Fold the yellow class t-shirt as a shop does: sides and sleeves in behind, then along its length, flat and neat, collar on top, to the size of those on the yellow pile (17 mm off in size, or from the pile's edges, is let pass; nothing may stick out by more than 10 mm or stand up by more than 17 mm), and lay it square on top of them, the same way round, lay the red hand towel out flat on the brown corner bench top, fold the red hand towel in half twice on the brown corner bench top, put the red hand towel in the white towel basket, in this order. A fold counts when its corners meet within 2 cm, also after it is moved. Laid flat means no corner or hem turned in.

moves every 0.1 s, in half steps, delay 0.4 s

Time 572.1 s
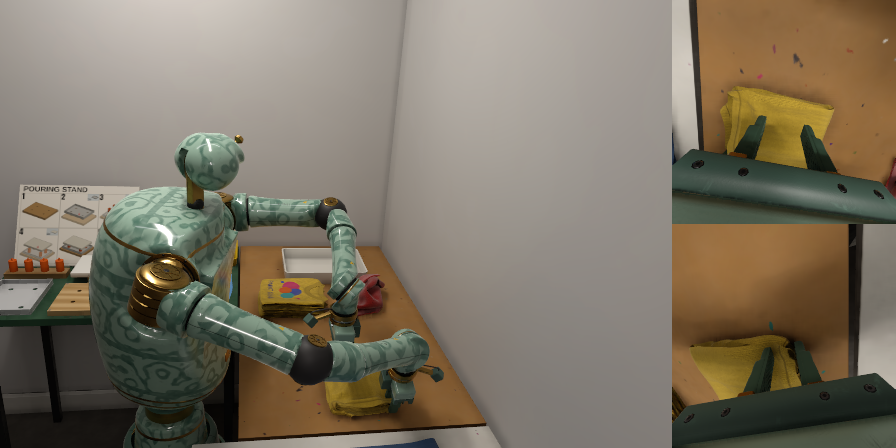C519 R551716528493594533518534408030e501644466 L518695542499599510481490598049e506618602

R498506513514500503495
R497506514513500502500
R498504513509500500496
R498502513507500499500
R500500509506500501496
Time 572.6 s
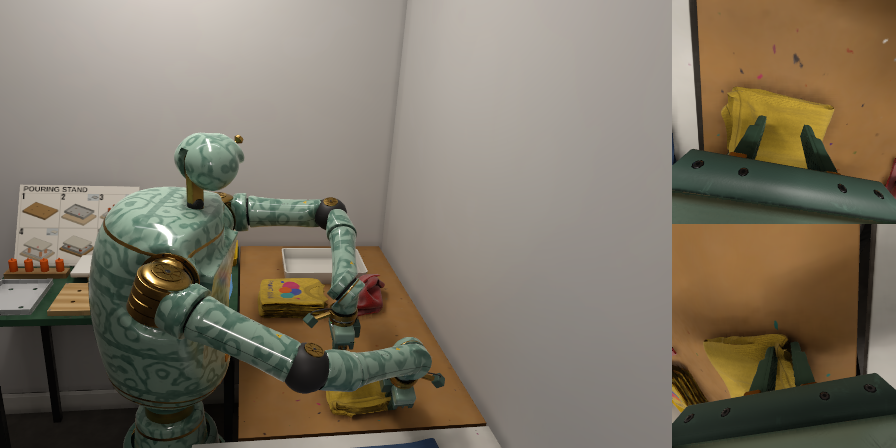C519 R550716530490588546517547413016e499648464 L518695542499599510481490598049e506618602

R499500506
R497498505500500500497
R497496505
hold
hold
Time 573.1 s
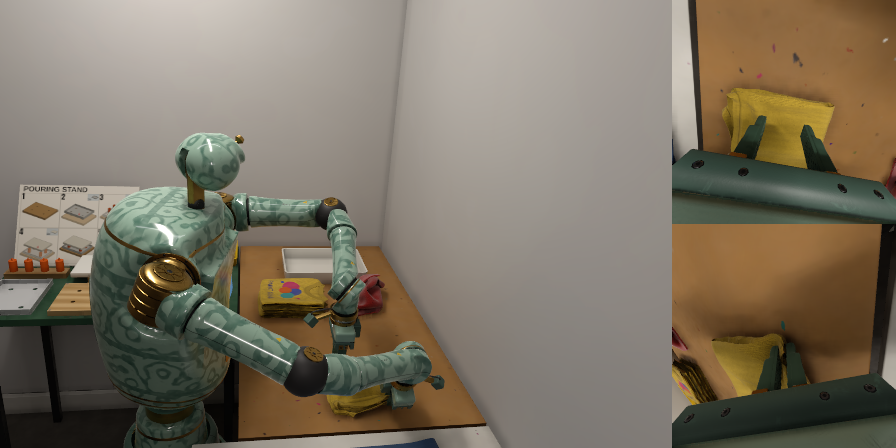C519 R550716532490586550516552416009e499649464 L518695542498599510481490598049e506618602

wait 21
L500500496
L502504487502500501503
L503508477504500502500
L504510469504500502500
L506512461504500500500
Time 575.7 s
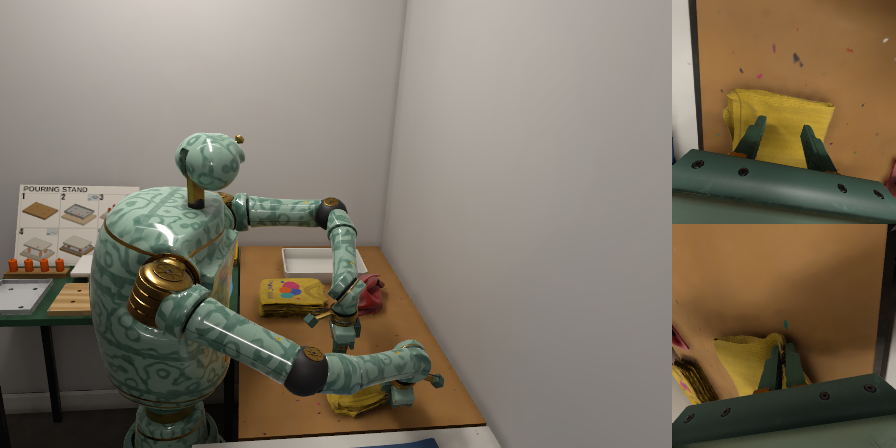C519 R550715533490586550516551416007e499649464 L518696542499599510481490598049e506618602

L505516458506500501500
L506518456506500501500
L508520457504500500500
L508520462504500500500
L506520465504500500500
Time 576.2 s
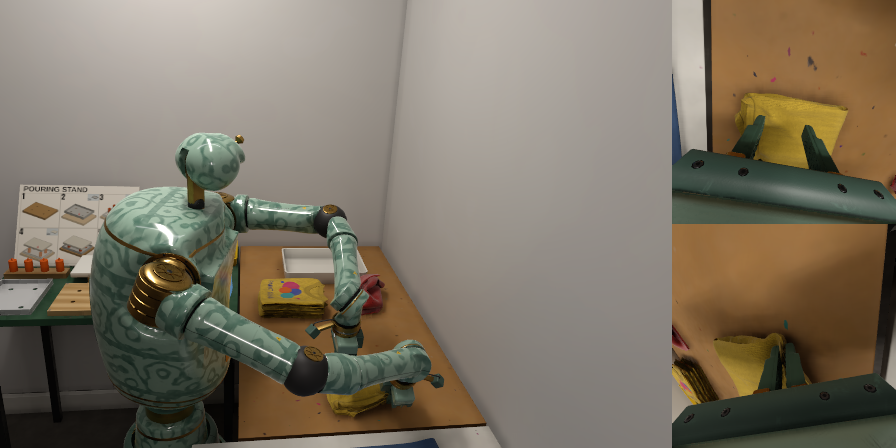C519 R550715533490586550516551416007e499649464 L520699533497599515481485597052e505621590

L504518473504500502500
L502518483502500501500
L501520494503500499500
L501522498
L498524499
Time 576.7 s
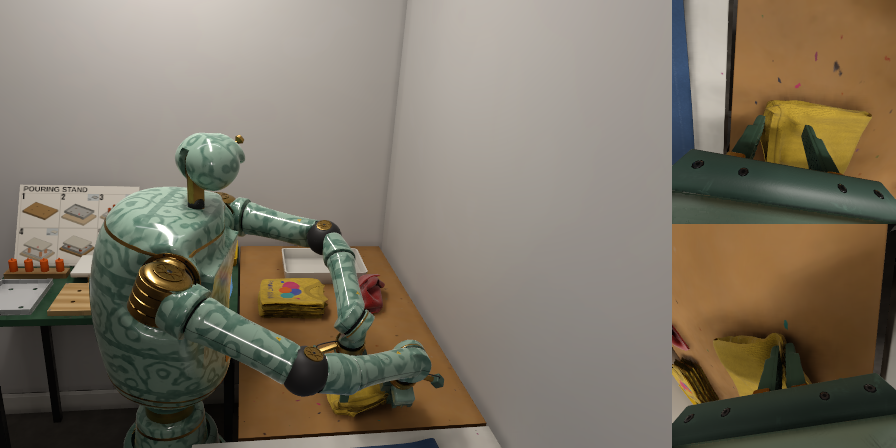C519 R550715532490586550516551416007e499649464 L523704523496598520481480596052e502627576

L498524499502500501500
L500524500
L500524500
L498522499501500498500
L497520501
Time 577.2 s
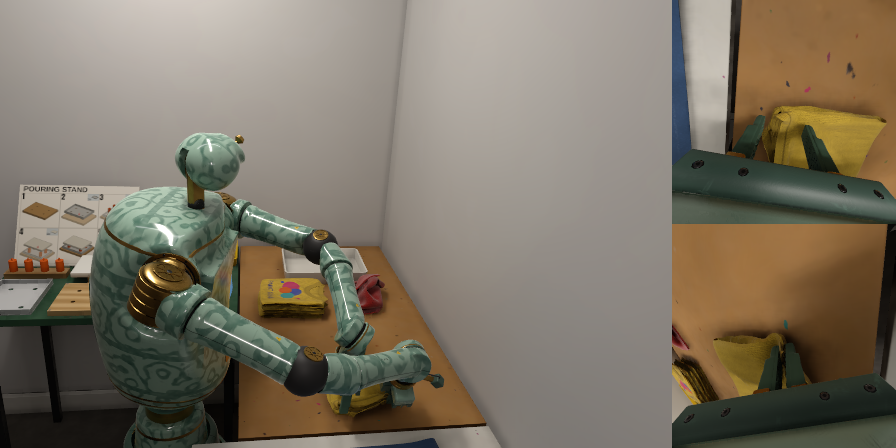C519 R550715533490586550516551416007e499649464 L523710522496598522481478596052e500632572

L500514500
L501514503502500501500
hold
hold
hold
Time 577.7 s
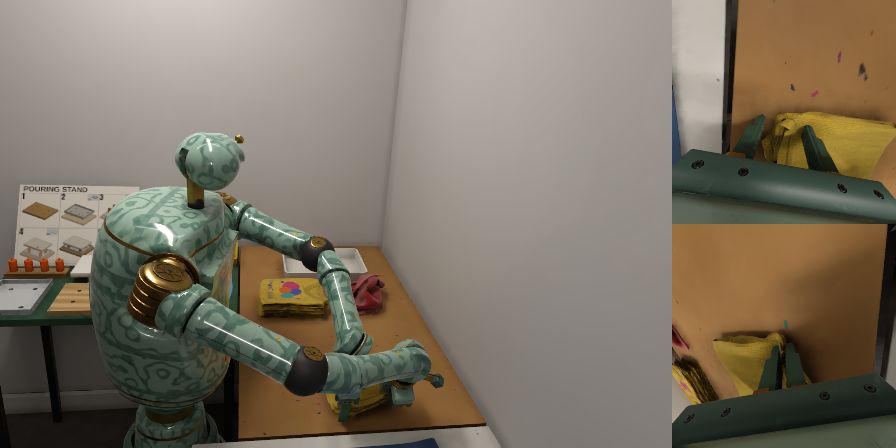C519 R550715533490586550516551416007e499649464 L523715522496597522481477596052e499635571

L500512504
L500508504504500502495
L499506506506500501500
L498504508508500502495
L499504511510500503500
R500500500 L497502510510500503500
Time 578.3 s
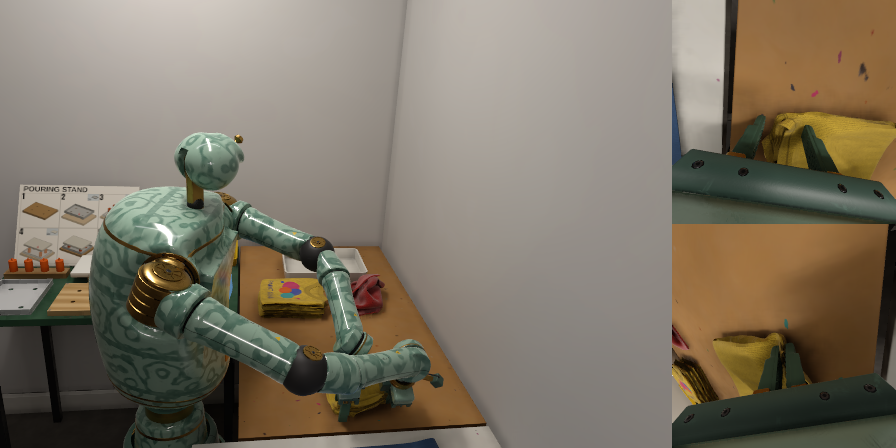C519 R550715533490586550516551416007e499649464 L523715522496597522481478596046e499635571

L497504510e495488484
L496506507e495474482
Le495470479
L495506506e492472476
L494506508504500502492e491474478
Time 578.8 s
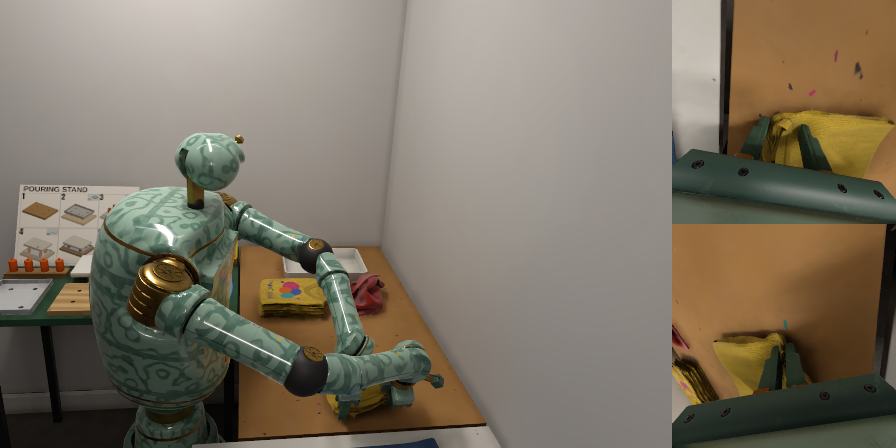C519 R550715532490586551516551416007e499649464 L523715523495596527482472594041e498634568

L495506511505500503500e494492486
L497504510508500502496e495512491
L496504512510500503500
L496504512508500502495
L496504512
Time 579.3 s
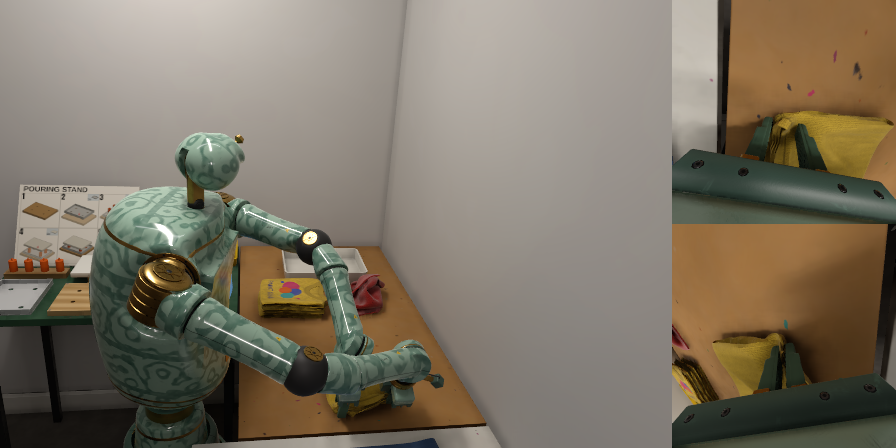C519 R550715533490586550516551416007e499649464 L523715523495596527481472594034e497627564

L497502510504500502493e502510510
L497500510e505510513
L498498508502500501495e504504511
L498498508e505502512
L498498508500500500494e506502514
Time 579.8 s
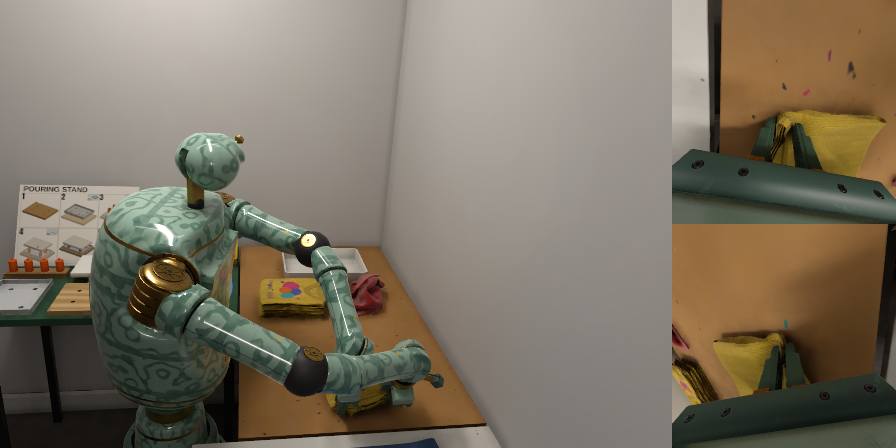C519 R550715533490586550516551416007e499649464 L523715525494594532481467593018e496628563

R500500500 L498498508e506502514
L499498506498500499497e506502514
L499498506e508504515
L499498506e506504514
hold
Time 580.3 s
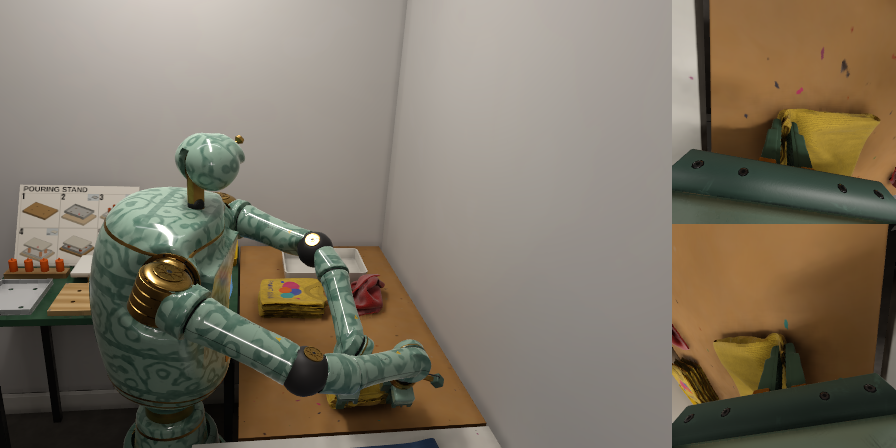C519 R550715533490586550516551416007e499649464 L522714527494594533482466592009e498630566

hold
hold
hold
hold
hold
hold
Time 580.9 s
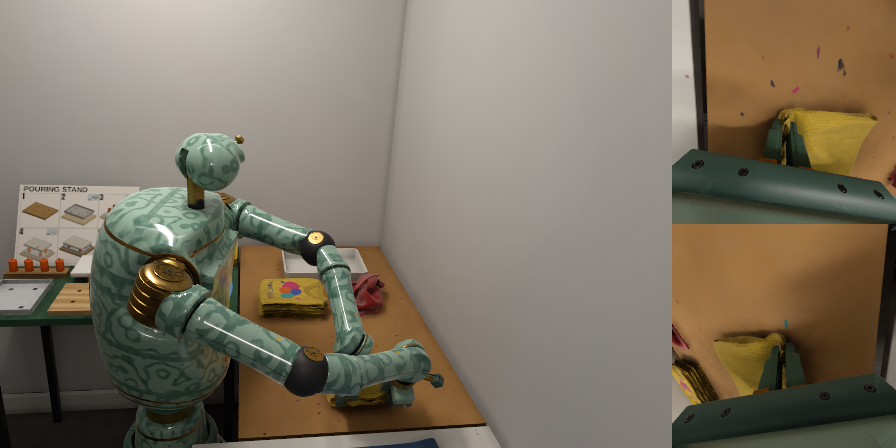C519 R550715533490586550516551416007e499649464 L522713528494594532482467593008e499630569

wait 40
R500496500500498500500 L499496502498498499500
R499488502500496500500 L501490503e505500513
R499480502498498499500 L500482504497498501500e508502520
R498472504496500498500 L500474504497498501500e510498525
R498468504496500498500 L500466504496500498500e511492528
R498466504496500498500 L499464506496500498500e510484525
R499464506496500500500 L499464506496500498500
R496464507496500500500 L499466506496500500500
R498464508494498499500 L498464508496500500500
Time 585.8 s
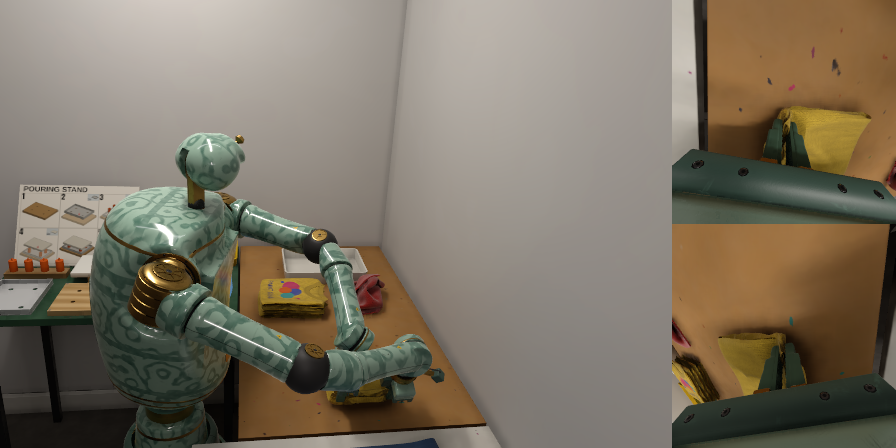C519 R550712533490586549518550415007e499647463 L522710529493595530480469593007e501630573

R498466508494500499500 L497466510496500500500
R496464512494500499500 L496466512496500500500
R496464513492500498500 L497464514495500497500
R495464515492500498500 L496464516495500497500
R493466519492500498500 L496464518494500499500
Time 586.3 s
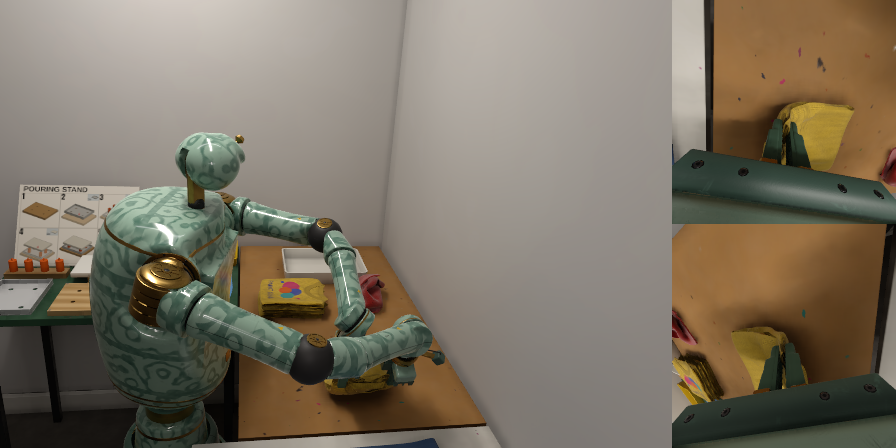C519 R550701535490589545519546413007e501640463 L521700531495596526480474594007e503623581

R496466518492500498500 L496466518496500500500
R496466518490500497500 L497466519496500500500
R493470519490500497500 L497470519494500499500
R494470521492498498500 L496470522494500499500
R495470524492500498500 L495472524496500500500
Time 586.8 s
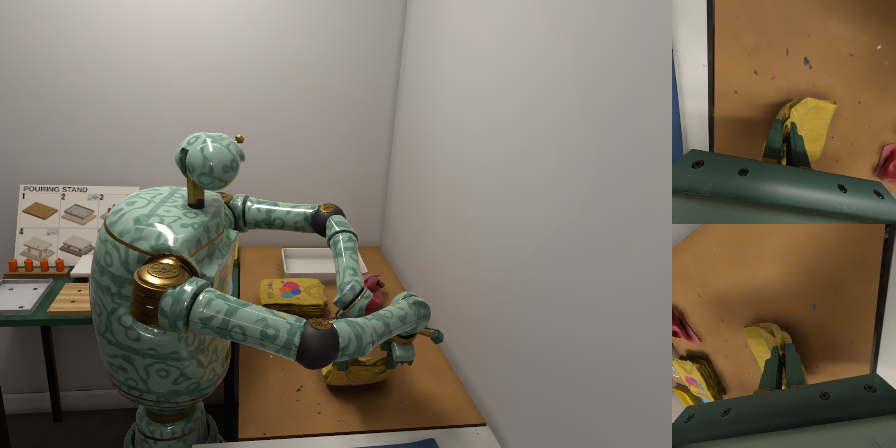C519 R549693538492592539519540410007e503634466 L520691534496598521480479596007e505617588

R494472526490500497500 L495472524496500500500
R494472526489500499500 L496472527495500497500
R494474526489500499500 L495474529495498497500
R493474528492500498500 L495476529496498500500
R493476528492500498500 L496476527496500500500
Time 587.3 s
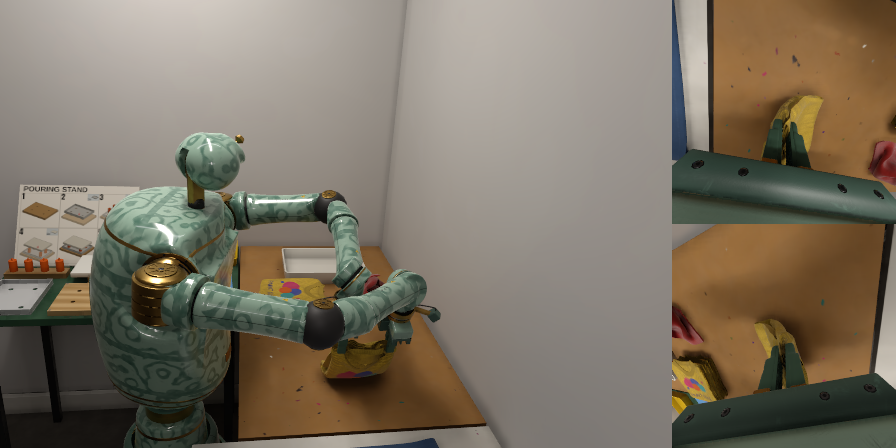C519 R548685544493595531520532407007e505627472 L519683540497599516480484597007e505610598

R493478528490500497500 L494476526496500500500
R493478528490500497500 L492478530496500500500
R490480529492500498500 L493480532496502498500
R492480530492502498500 L493480532495502497500
R490480529492502498500 L492482530496502500500
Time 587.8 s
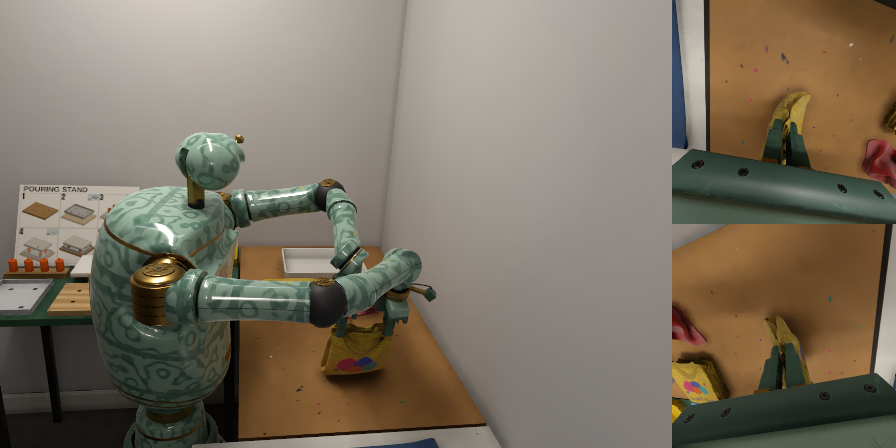C519 R546678551495597523520523405007e505621481 L518676547498599511479489597007e504606609

R491482527492502498500 L492482530496502500500
R491482522493502496500 L492482525496502498500
R491482518493502496500 L492480521496502498500
R492478512494506499500 L493480519497504501500
R492478507494508499500 L491480518497508501500
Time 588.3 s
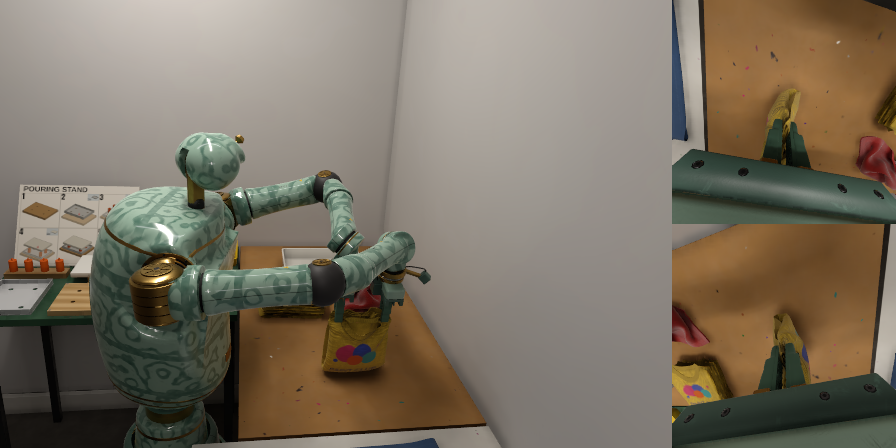C519 R544673559497599515520515403007e504616492 L516671555499600506480494598007e501603620

R491478505494512499500 L491478518498512499500
R490478502494514499500 L488476519498514499500
R492478498494516499500 L489478517497516501500
R492480498496514500500 L490482515497516501500
R492486498497510501500 L494486513498512499500
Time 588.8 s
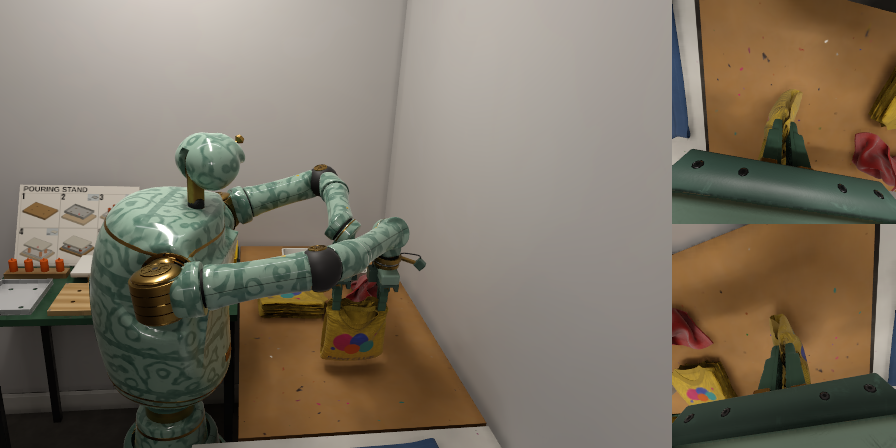C519 R542668563499600509516509402007e502611499 L514666561500600502484498599007e498601628

R495490497497508501500 L496488507498508499500
L496494503
hold
hold
hold
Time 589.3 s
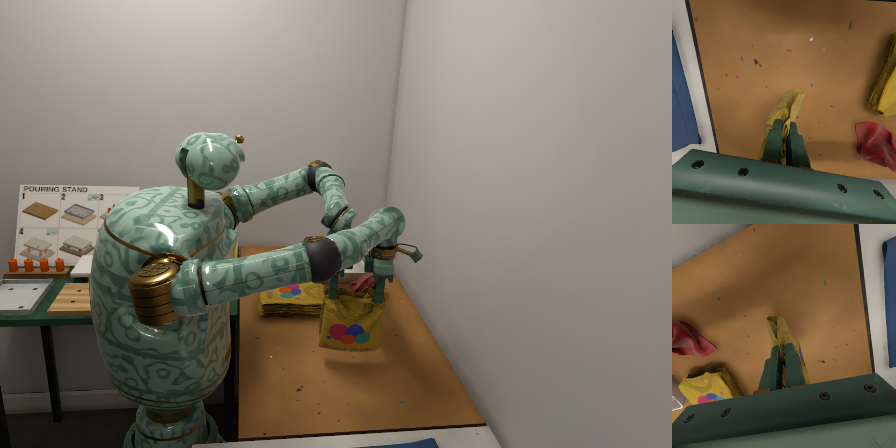C519 R540663564500600504503504400007e501608500 L511661565500600500497500600007e495600634

hold
hold
hold
hold
hold
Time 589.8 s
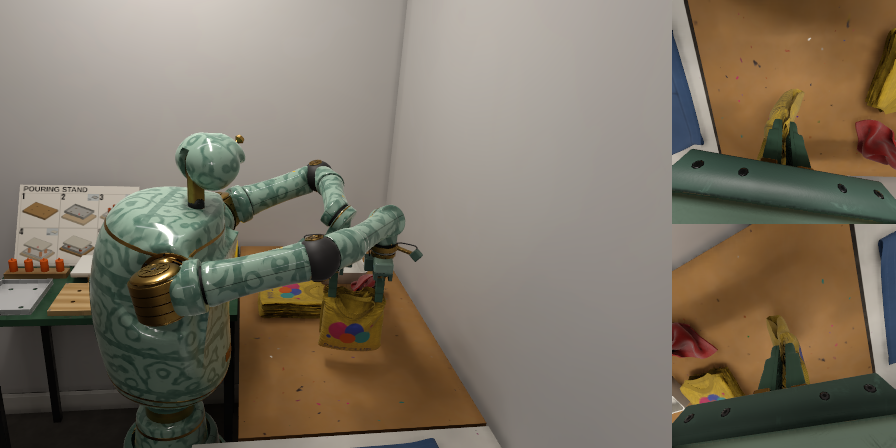C519 R540662563500600503502503400007e501607501 L511661566500600500499500600007e494600635

R498498499500502500500 L497502496500502500500
R496498498500504500500 L496506496500504500500
R497496496500506500500 L496504500500506500500
R497494496498508499500 L496498504500508500500
R496494496498512499500 L496494507500510500500
R495494493498514499500 L496494509498514499500
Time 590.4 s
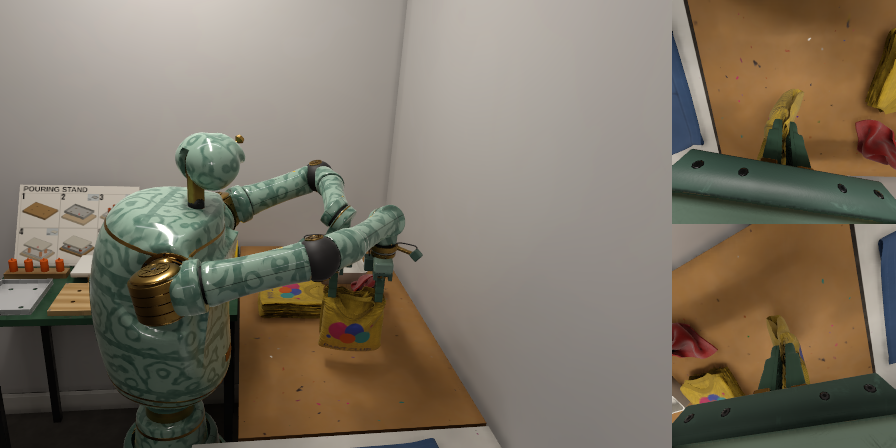C519 R540662563500600503501503400007e501607501 L511661565500600500499500600007e494600634

R494494490500516500500 L496494509498516499500e496514516
R492492489499518502500 L496492512500518500500
R491492491497518501500 L496492513500520500500
R491490491497520501500 L496490513500520500500
R487490489497522501500 L495490515500522500500
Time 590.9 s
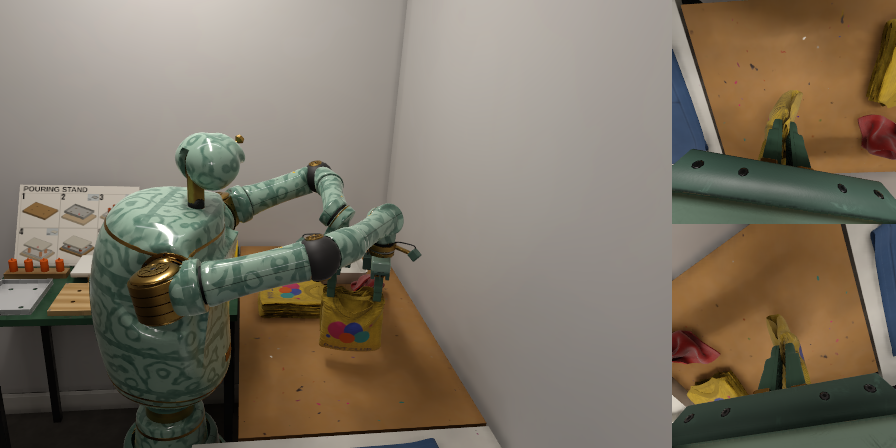C519 R539661562500600503492503400007e501606499 L510661567500600500508500600007e494601636

R488490488497524501500 L496490516499522502500
R487492489497524501500 L496492516499524502500
R487492491499524502500 L497492514498524499500
R485490490499526502500 L498490517498526499500
R483490489497526501500 L498490517500526500500
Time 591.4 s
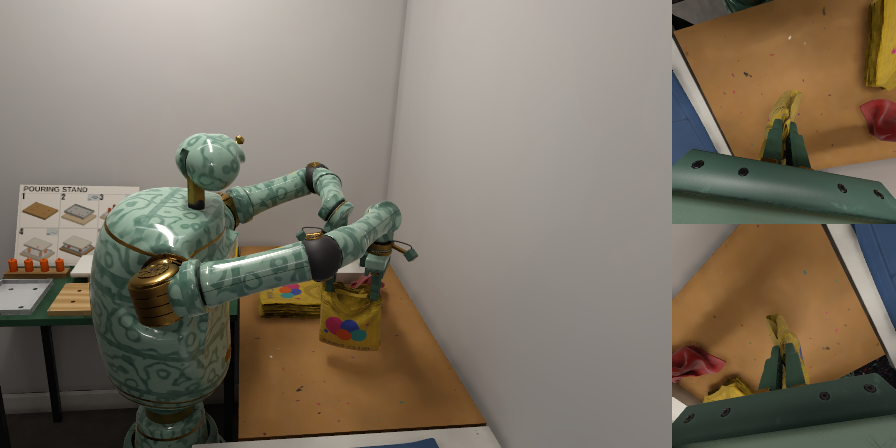C519 R537659559500600501472501404006e501604495 L509658571500600499528501596007e492603641

R483490489497524501500 L499492515500524500500
R485492490497524501500 L499492515500524500500
R485492490497524501500 L500492513499524502500
R484492492499524502500 L500492513499524502500
R483492494499522502500 L500492513500522500500
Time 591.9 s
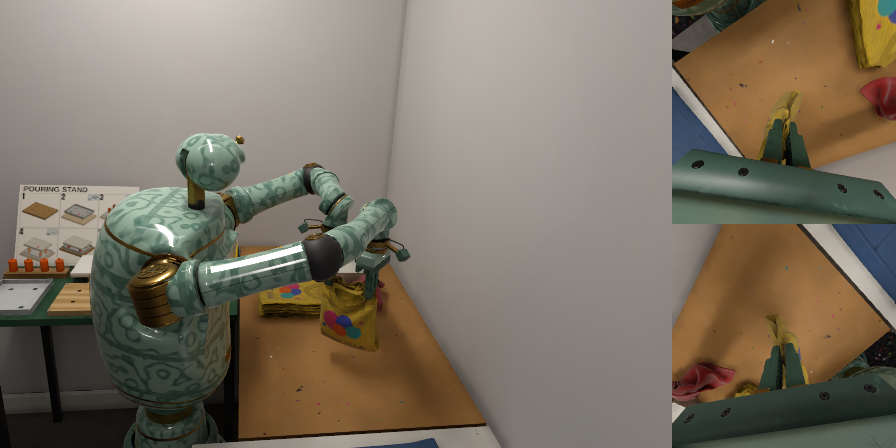C519 R533657556499600499450498413006e502602492 L509656575499600498550502587007e490605645

R483494494499522502500 L500494513500522500500
R482494496499520502500 L498494513499522502500
R482496496499520502500 L499496511499520502500
R480496495497522501500 L500496513500522500500
R478494496497524501500 L500494513498522499500
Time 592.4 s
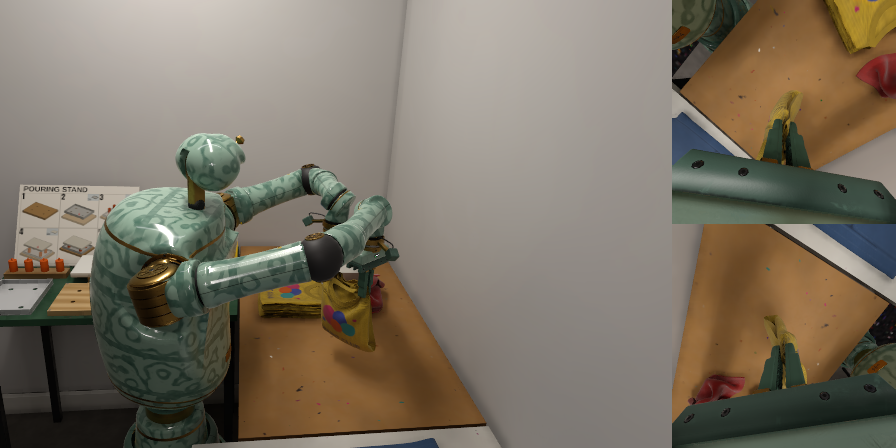C519 R529655554498600498433497426006e502601489 L509654579498600498568503574007e488607648

R477494497499524502500 L500494513497524501500
R476494499499524502500 L499496515499526502500
R475496501499526502500e502508492 L501496516499526502500
R473496500498526504500e503510495 L501494516499526502500
R472496502498526504500 L502494514499526502500
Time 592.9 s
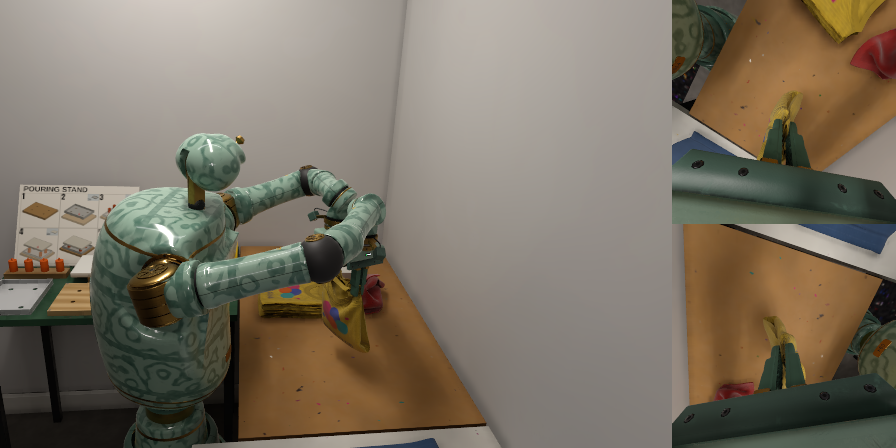C519 R525654553496600497420495440006e502601487 L509653582497600497580504560007e487608650

R471496504499528502500 L502496514500528500500
R471494504501528503500 L502496514500528500500
R470494503501528503500 L500494513501528503500
R469496505499528502500 L500494513501526503500
R470496507499528502500 L501496512499526502500
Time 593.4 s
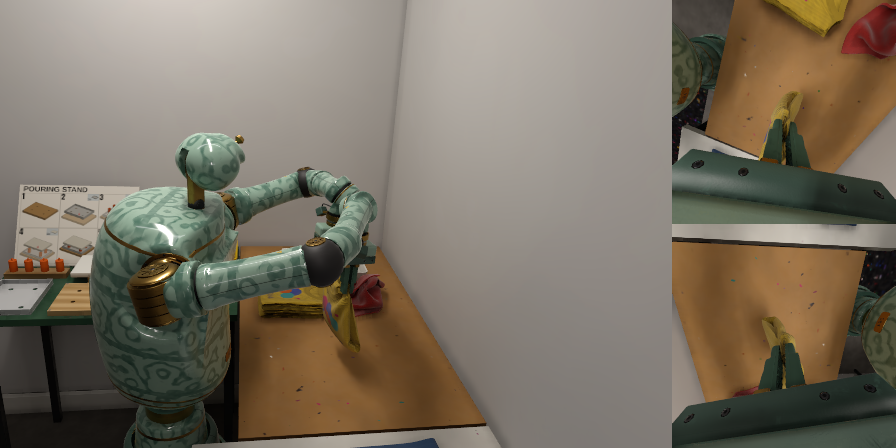C519 R517653553493600497407493463006e502603485 L509652586494600497593507536007e485611653

R471496510498526504500 L503496513499528502500
R471496510500526504500 L501496512501528503500
R471496510501526503500 L502496510501526503500
R471496508501526503500 L500496509501526503500
R471496510501524503500 L500496509500524500500
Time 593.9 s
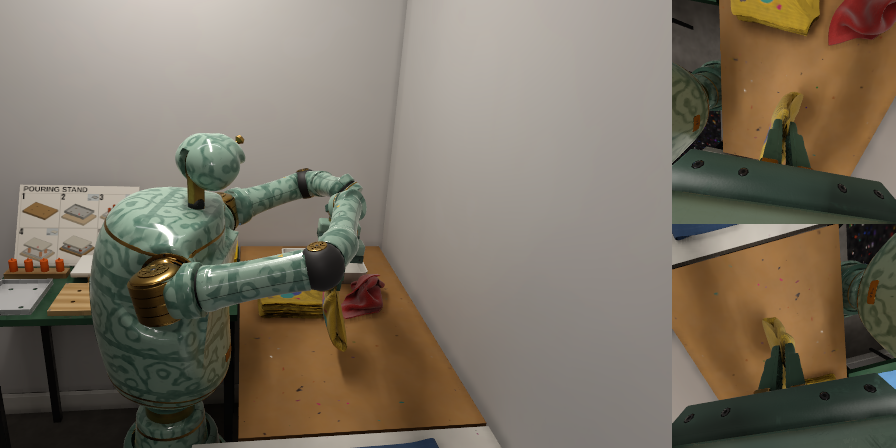C519 R509652555491600499401491489006e503604485 L510651590492600499599509511007e484612654

R472496511499524502500 L501496507500524500500
R474496512499522502500 L499496506501522503500
R475496510501522503500 L500496504501522503500
R477498511501520503500 L502496505502520501500e501492498
R479498510502518501500 L500496504502520501500
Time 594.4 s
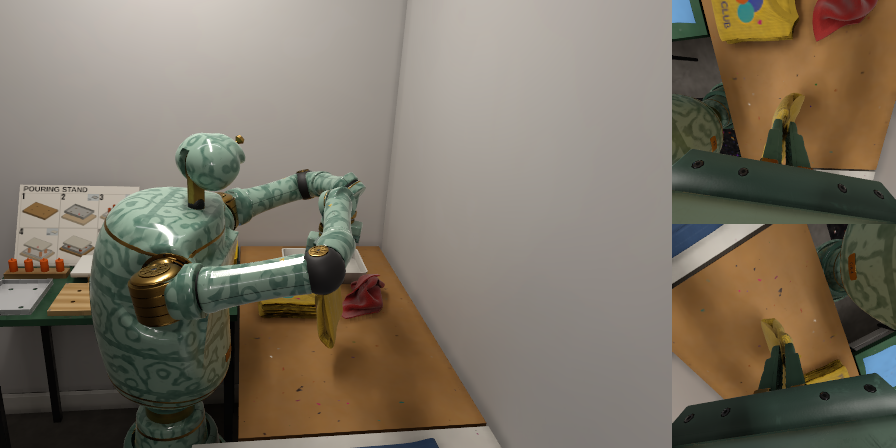C519 R502651557489599501401489510006e503607485 L510651593490599501599510489007e484612654

R479498510500518500500 L498496504500518500500e498490499
R480496508499516502500 L498498504499516502500
R483496507501514503500e500516509 L498498504500514500500e499488502
R488498507502512501500e503524508 L501498503502512501500
R488500505500510500500e502526514 L501498503502510501500
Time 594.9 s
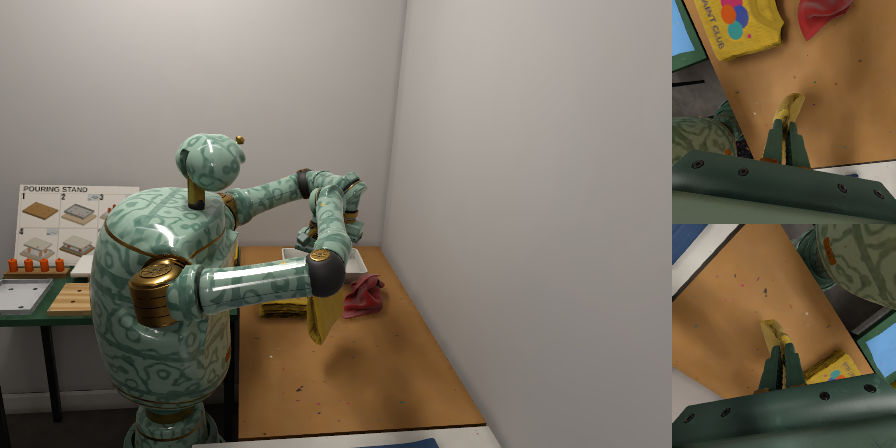C519 R496650561488599504406487531006e504609488 L511650594488599505594513468007e484611653

R488500505500508500500e502532514 L499498502500508500500
R493498505500506500500e502524510 L497498501500506500500e496494500
R495498502e499514506 Le499486502
R498498499500502500500 L500498500
hold
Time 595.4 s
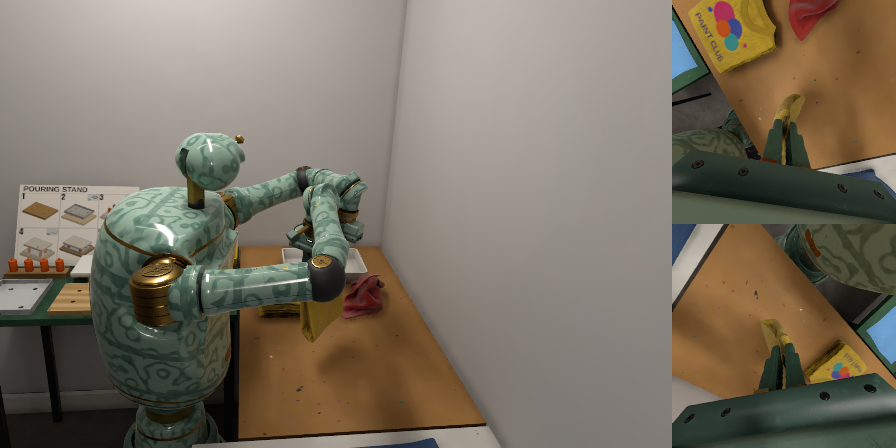C519 R492650562488599506410486541006e504614490 L511650595488599506590514458007e484609653

hold
hold
B500501502
B500502511
R497500501 B500505524
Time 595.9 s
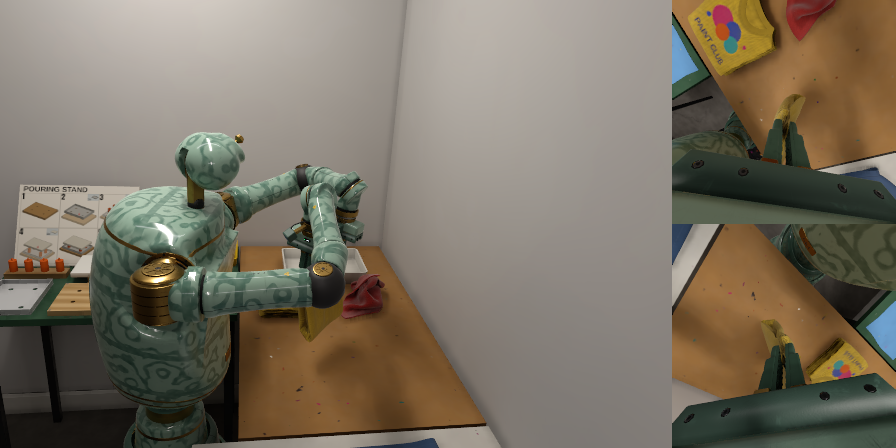C519 R492650563488599506411486544006e504617491 L511649595488599506589514456007e484608653

B500508537
B500511548
B500512558
B500514566
R498498499 B500515571
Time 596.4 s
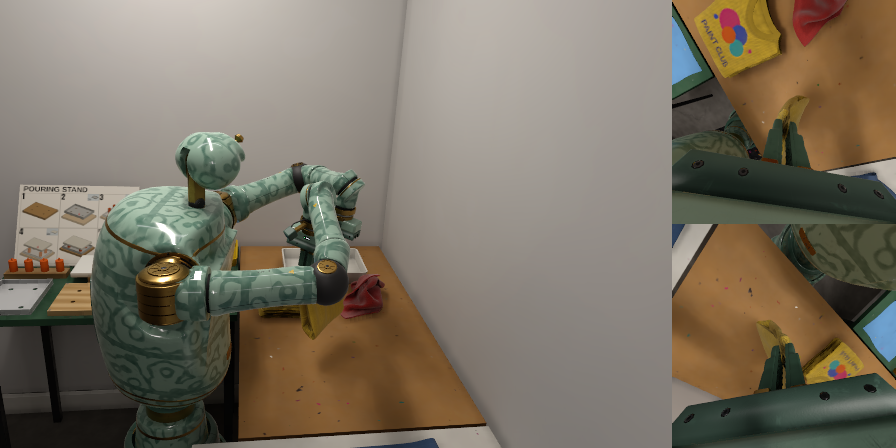C519 R490650568487599506409486540006e506617495 L508649601487599506591514461007e480608656

B500516575
B500516576
B500516574
B500515570
B500514564
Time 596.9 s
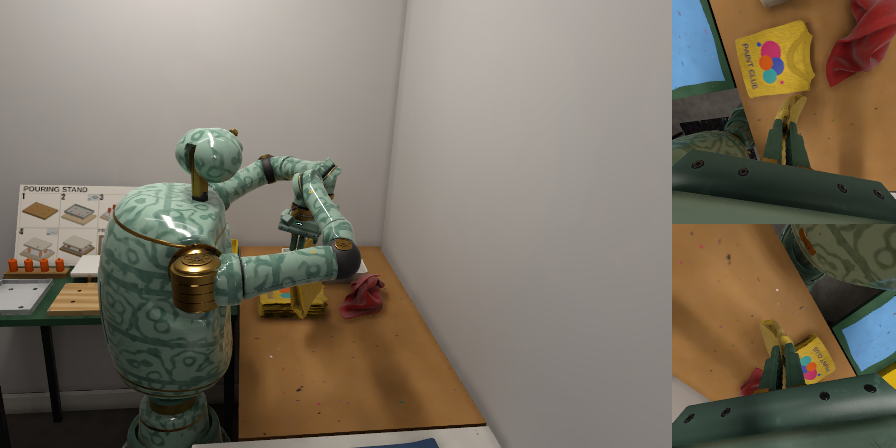C519 R481650594486599503402486517006e513617525 L490649631486599503598514483007e452608676

B501512556
B501510546
B500507533
B500505521
hold
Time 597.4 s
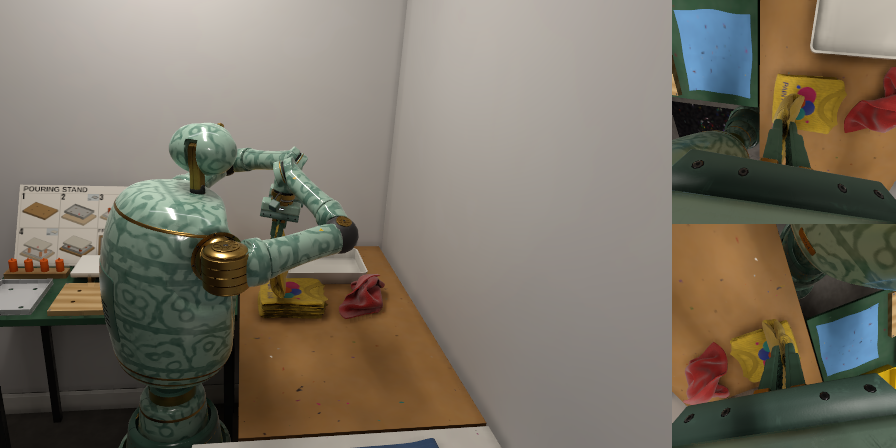C519 R464650620486599499401486491006e512617562 L463649657486599499599514509007e413608691

hold
hold
hold
hold
hold
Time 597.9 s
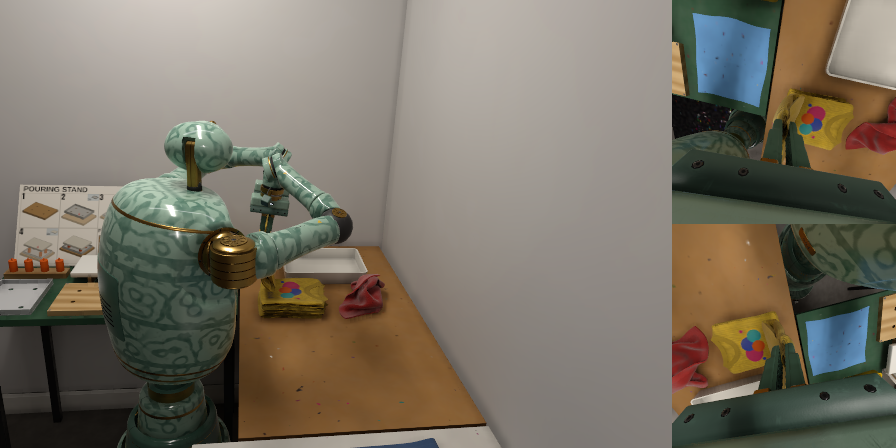C519 R456650627486599498402486483006e509617577 L453649664486599498597514518007e397608694

hold
hold
hold
hold
hold
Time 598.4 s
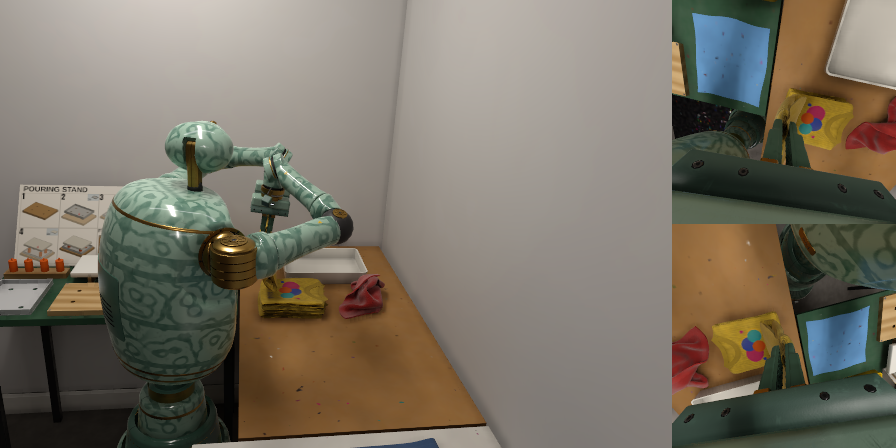C519 R457650627486599498402486483006e510617577 L453649664486599498597514518007e397608694

hold
hold
hold
hold
hold
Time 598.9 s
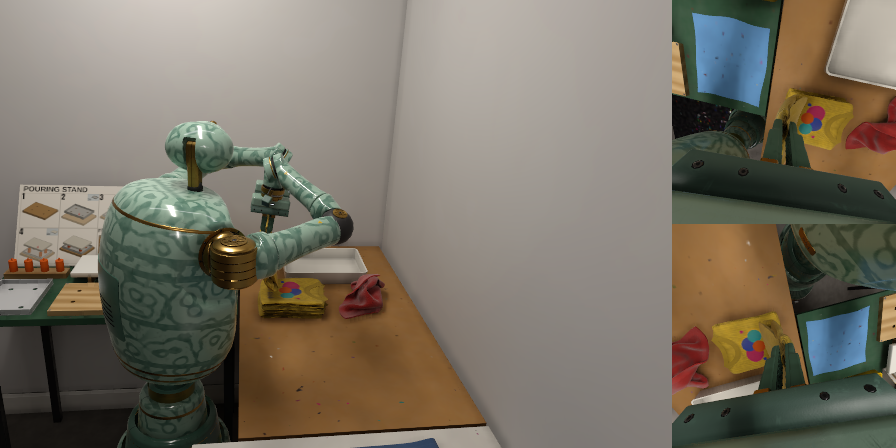C519 R457650627486599498402486483006e510617577 L453649664486599498597514518007e397608694

hold
hold
hold
hold
hold
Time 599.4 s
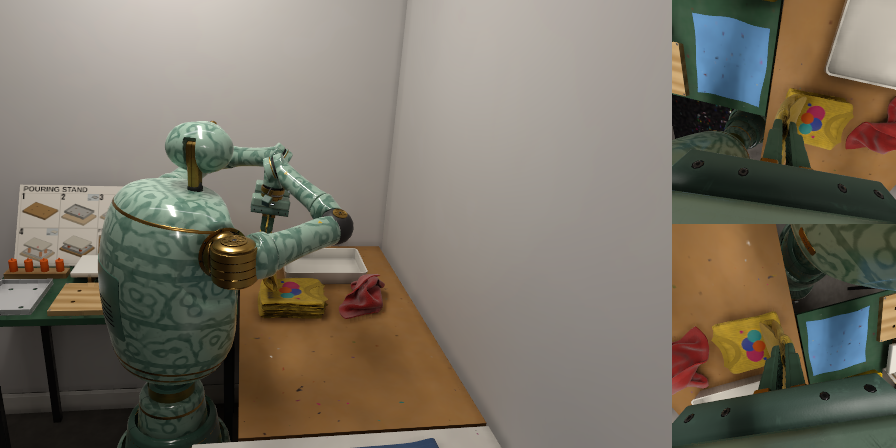C519 R457650627486599498402486483006e510617577 L453649664486599498597514518007e397608694

hold
hold
hold
hold
hold
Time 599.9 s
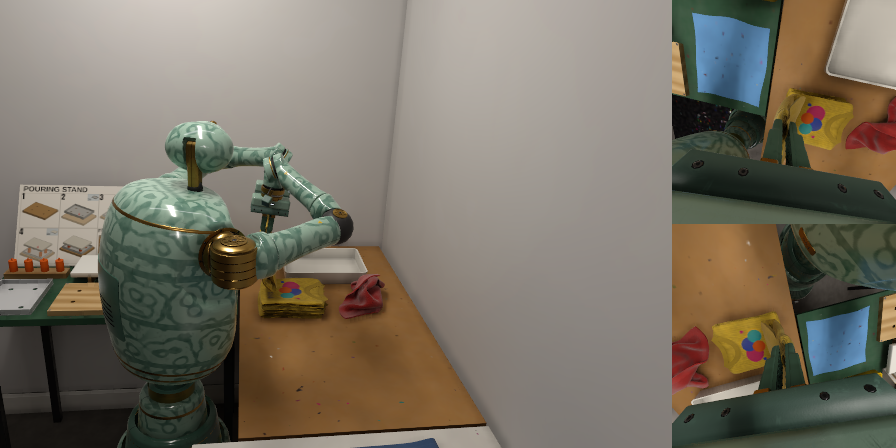C519 R457650627486599498402486483006e510617577 L453649664486599498597514518007e397608694

hold
hold
R498502499499500502500 L496500498
R496504498 L495504497500500504500
R493508496499500506500 L493508496499500506500
R488512496500500509500e499534502 L491510496498500508500
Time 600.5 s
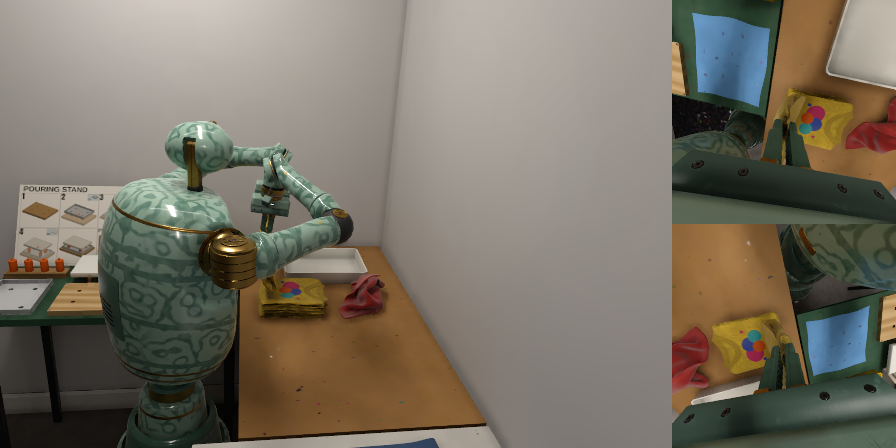C519 R457650627486599498402486483006e510617577 L453649664486599498597514518007e397608694

R487516496499500511500e499544502 L487514496499500511500
R487518496496500512500e497542501 L485518495499502511500
R487518496496500512500e498542499 L485518495498502513500
R487520496498502513500 L485518495498500513500
R488522496498502513500 L487520496498500513500
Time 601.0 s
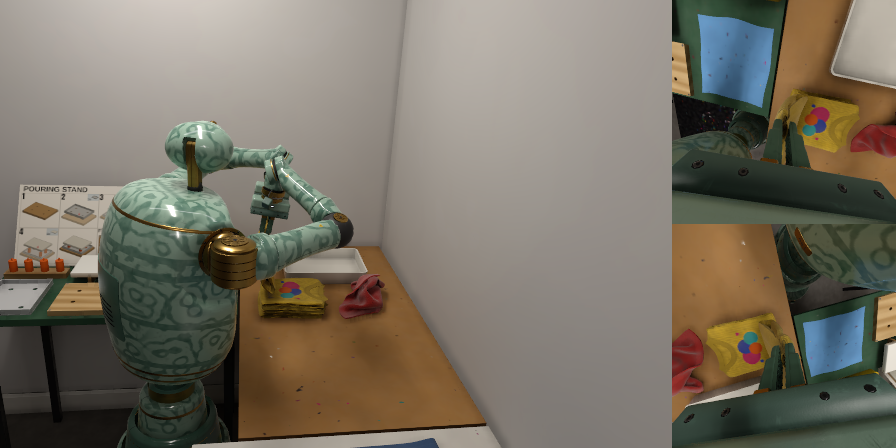C519 R455651627482598497403482483006e510621577 L451651663482598497597518517007e397608694

R490520497499500511500 L489520495499502511500
R490520497498500508500 L491520496497502510500e505496498
R495518497498500508500 L495518497498500508500e505496498
R501516498 L500514500e508498497
R506514501500500504500 L504514500500500504500e509508500
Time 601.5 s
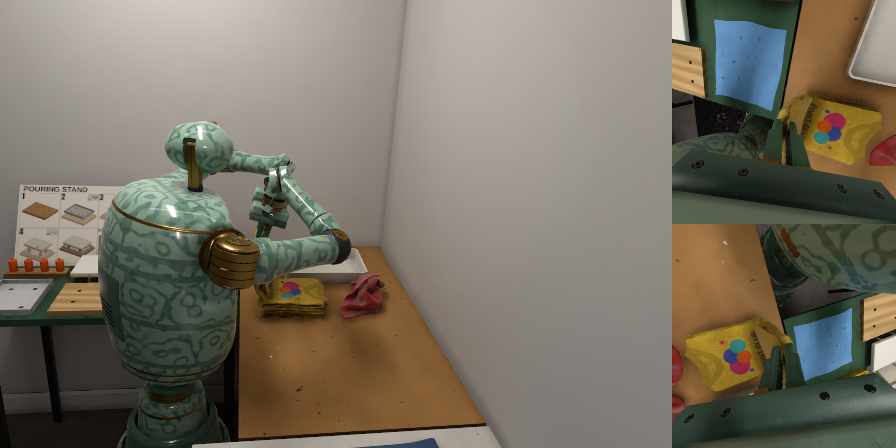C519 R452658626470595495406470485006e509634576 L447657662470595495594530516007e399610694

R511514501 L511512501e514510498
R515514501499500502500 L515514501499500502500e517510497
R519512503499500502500 L520512501
R521512504 L521514502499500502500
R522512504501500503500 L523514503
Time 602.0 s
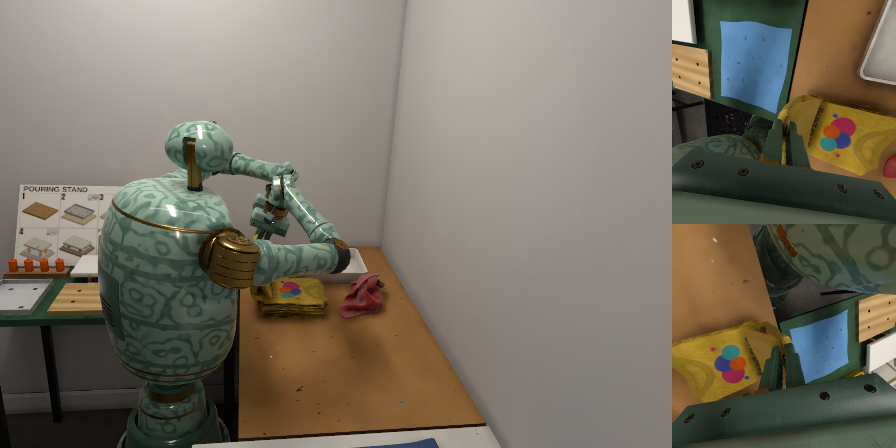C519 R451662626465594494408465485006e509638575 L447661662465594494592535515007e401610694

R523514503 L521514504501500503500
R523514503499500502500 L521514502
R523516503 L523516503499500502500
R525518503499500502500 L525518503
R527520504501500503500 L527520504499500502500
